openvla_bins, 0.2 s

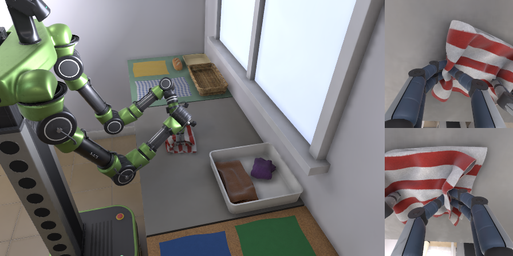R -67 68 1474, -2 74 67, 19 66 -72, 0, tips 0 -9 146, 12 7 148, -12 8 148. L -86 -4 1575, 9 84 53, 37 46 -80, 0, tips 0 7 146, 12 -9 148, -12 -10 147. Base. Camera 975, -1 -80 -60

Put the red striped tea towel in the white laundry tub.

127 129 135 128 128 128 0 128 128 128 128 128 128 128 128 128 127 129 135 125 126 133 0 128 128 128 128 128 128 128 128 128 128 128 128
